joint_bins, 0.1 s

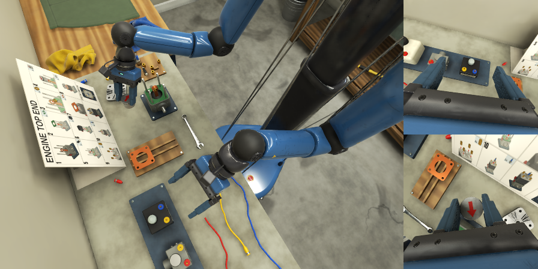R joints 17 13 97 25 -94 126, 571 -269 163, 37 33 -87, 67 -74 0, 44. L joints -15 -6 125 -16 -67 -162, 545 151 250, 81 5 -59, 7 -100 0, 94. Torso joints 824. Base. Camera 560 235 853, -22 -33 -92, -87 48 3

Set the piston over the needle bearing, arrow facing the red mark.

128 119 151 118 123 154 109 128 128 128 128 128 128 255 128 128 128 128
